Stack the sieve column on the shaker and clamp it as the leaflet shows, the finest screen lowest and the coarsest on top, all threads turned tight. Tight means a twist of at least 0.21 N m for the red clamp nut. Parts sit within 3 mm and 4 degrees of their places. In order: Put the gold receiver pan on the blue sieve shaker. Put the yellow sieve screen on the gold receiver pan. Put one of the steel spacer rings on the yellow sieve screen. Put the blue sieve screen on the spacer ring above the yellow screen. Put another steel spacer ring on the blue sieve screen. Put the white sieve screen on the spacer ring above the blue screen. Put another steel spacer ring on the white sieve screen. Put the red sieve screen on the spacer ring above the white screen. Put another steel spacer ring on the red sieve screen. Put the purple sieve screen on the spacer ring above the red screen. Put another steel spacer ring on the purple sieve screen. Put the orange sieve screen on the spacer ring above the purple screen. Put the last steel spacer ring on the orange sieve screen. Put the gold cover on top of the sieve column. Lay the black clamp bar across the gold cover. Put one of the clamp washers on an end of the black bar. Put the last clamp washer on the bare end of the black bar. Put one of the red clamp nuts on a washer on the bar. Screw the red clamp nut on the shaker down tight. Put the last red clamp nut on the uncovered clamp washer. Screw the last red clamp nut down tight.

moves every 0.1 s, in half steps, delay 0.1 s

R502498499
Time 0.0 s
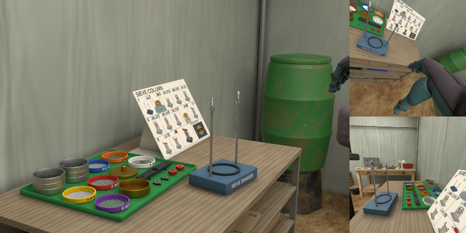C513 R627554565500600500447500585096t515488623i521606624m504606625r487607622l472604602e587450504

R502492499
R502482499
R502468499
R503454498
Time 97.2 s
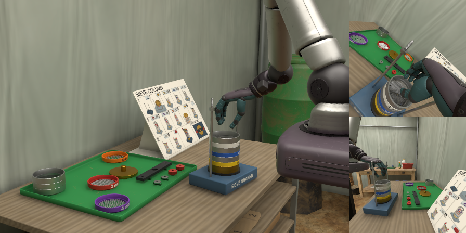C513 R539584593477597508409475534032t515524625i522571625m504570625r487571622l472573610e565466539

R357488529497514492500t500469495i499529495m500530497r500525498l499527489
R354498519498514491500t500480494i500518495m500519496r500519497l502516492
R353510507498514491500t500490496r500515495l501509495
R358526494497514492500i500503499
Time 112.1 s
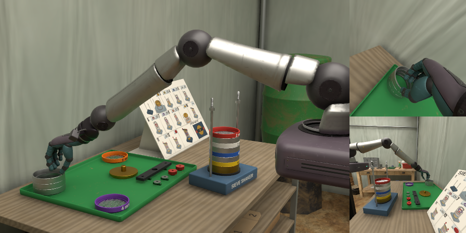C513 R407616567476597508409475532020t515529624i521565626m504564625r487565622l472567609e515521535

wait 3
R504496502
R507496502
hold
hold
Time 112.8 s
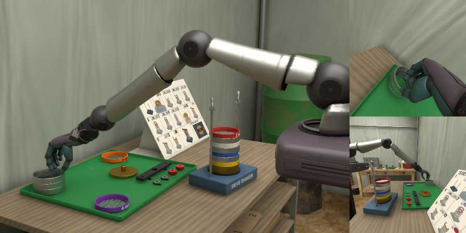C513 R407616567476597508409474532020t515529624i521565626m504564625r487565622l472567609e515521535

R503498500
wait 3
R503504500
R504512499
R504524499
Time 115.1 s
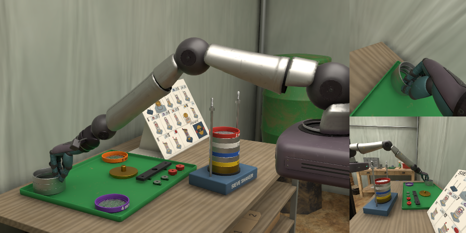C513 R407622566476597508409474532004t515533625i521551626m504553625r487551622l472551609e513526534

Rt502514495i500497498r501498499
R504492499i500498498
R503480500t501512496i500497498
R503462500i500497498
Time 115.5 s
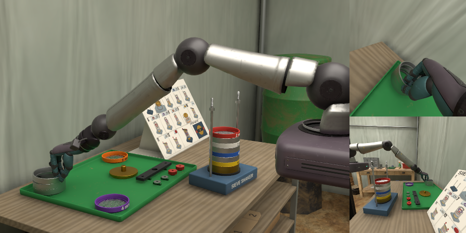C513 R408622566476597508409475532002t516535624i521551626m504553624r487551622l473550609e513525534

R503448500
R503448500
R503458500
R503474500
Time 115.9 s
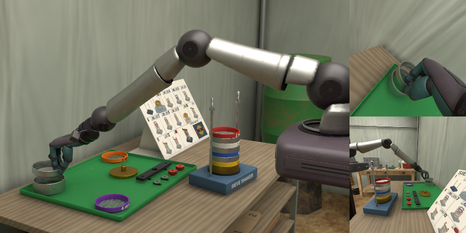C513 R407615566476597508409474532002t516534624i521551626m504552624r487551622l473550609e515519535

hold
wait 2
R503496500
hold
R506496501
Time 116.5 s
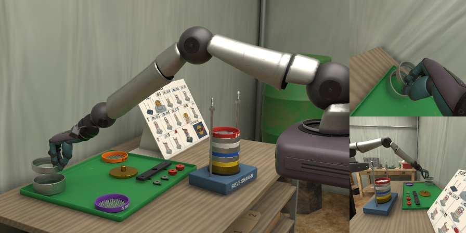C513 R407613567476597508409474532002t516534624i521551626m504552624r487551622l473550609e515518535

R515490504
R529482508
R558470517
R585460527
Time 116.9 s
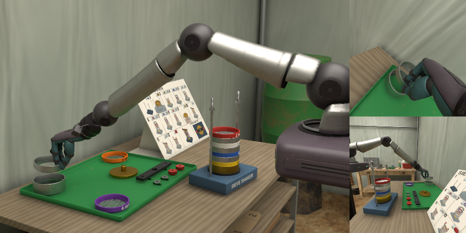C513 R411611568476597508409474532002t516534624i521551626m504552624r487551622l473550609e516514535

R611452535
R626448538
R634448540499500498500
R636448538e573408528
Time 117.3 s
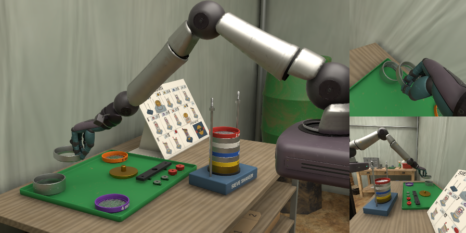C513 R426605573475597509409474532002t516534624i521551626m504552624r487551622l473550609e522502535

R637450540498500497500i500498498r500497498e579416533
R637450540e585422534
R637452537498498497500e592426536
R637452537498498497500
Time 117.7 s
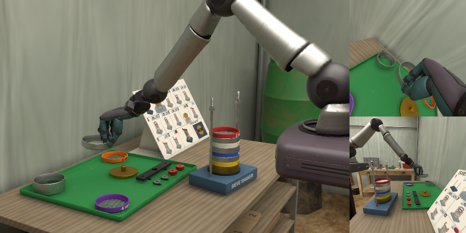C513 R448597579476597508409475532002t516534624i521551626m504552624r487551622l473550609e533488539

R639454536
R639456536498500497500
R639458536498500497500
R639458533
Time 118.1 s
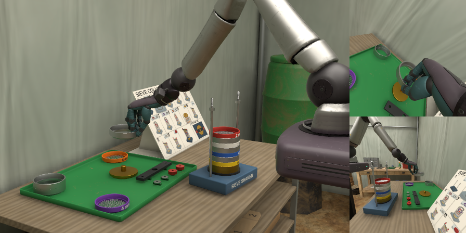C513 R472589586478597507408477532002t516534624i521551626m504552624r487551622l473550609e553475545

R639460533498500497500
R641462532
R642466529498500497500
R645468527
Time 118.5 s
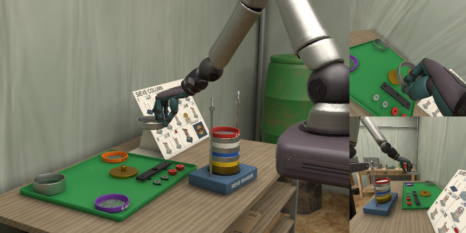C513 R494583591479598506408478532002t516534624i521551626m504552624r487551622l473550609e568468545

R647474523499500496500
R647480520
R647488513498498497500
R648498504
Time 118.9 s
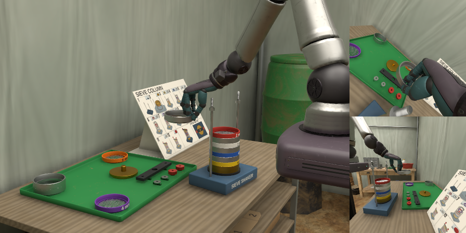C513 R514579595481598506408480532002t516534624i521551626m504552624r487551622l473550609e577464542

R645510494498500497500
R640520483
R622524476
R604524472
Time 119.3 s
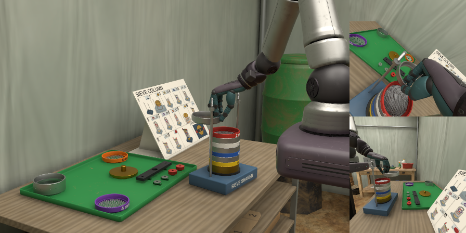C513 R539582594482598505407481532002t516534624i521551626m504552624r487551622l473550609e585462540

R575518477
R551512482
R529506488
hold
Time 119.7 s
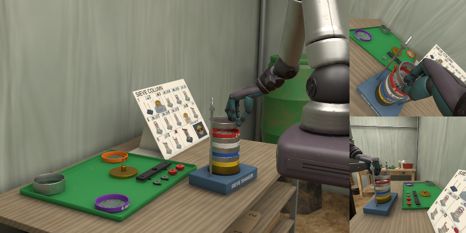C513 R549584591482598505407481533002t516534624i521551626m504552624r487551622l473550609e587461541

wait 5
R499500498
hold
hold
hold
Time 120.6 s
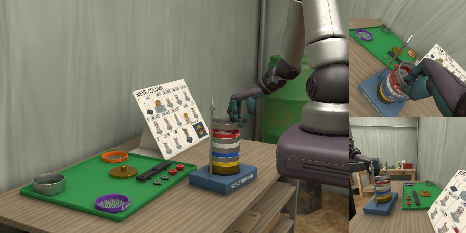C513 R550584590482598505407482533002t516534624i521551626m504552624r487551622l473550609e587462541

R499502496499500498500
R501506494496500495500
R500512493
R501514494
R500514497
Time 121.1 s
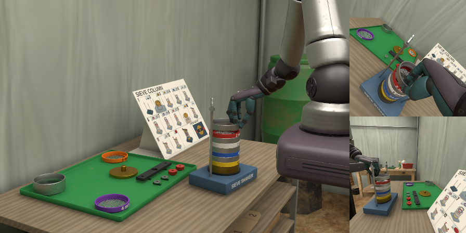C513 R550585590484599504407484533002t516534624i521551626m504552624r487551622l473550609e587462541

R502512499
hold
hold
hold
